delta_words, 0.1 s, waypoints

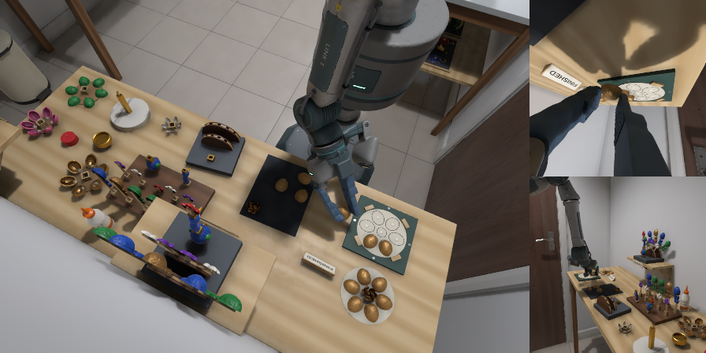R 218 637 233, 39 64 -66, 89 -9 44, 27. Base. Camera 699, 2 89 45, 100 -3 0

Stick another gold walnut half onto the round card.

R right 52 down 3 near 15 ccw 16 close 6 B500501500
